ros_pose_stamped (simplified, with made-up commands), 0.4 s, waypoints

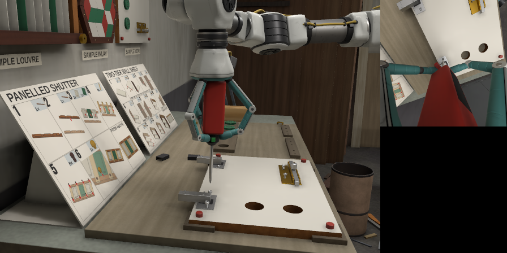R 672 -55 144, -1 0 -100, -11 99 0, 25, tips 0 -18 166, 18 11 166, -15 9 166. Base. Camera 955 596 360, -33 -91 -23, -94 34 1
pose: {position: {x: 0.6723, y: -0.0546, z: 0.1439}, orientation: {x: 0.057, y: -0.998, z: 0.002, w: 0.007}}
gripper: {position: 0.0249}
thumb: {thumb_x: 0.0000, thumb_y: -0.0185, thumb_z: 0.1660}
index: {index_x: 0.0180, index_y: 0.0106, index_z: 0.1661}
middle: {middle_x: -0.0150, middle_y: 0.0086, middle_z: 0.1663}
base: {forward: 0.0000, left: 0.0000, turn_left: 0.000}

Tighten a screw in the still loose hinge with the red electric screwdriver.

pose: {position: {x: 0.6741, y: -0.0518, z: 0.1415}, orientation: {x: 0.050, y: -0.999, z: -0.001, w: 0.003}}
gripper: {position: 0.0099}
thumb: {thumb_x: 0.0000, thumb_y: 0.0013, thumb_z: 0.1549}
index: {index_x: -0.0113, index_y: -0.0018, index_z: 0.1456}
middle: {middle_x: 0.0056, middle_y: -0.0079, middle_z: 0.1502}
base: {forward: 0.0000, left: -0.0005, turn_left: 0.000}
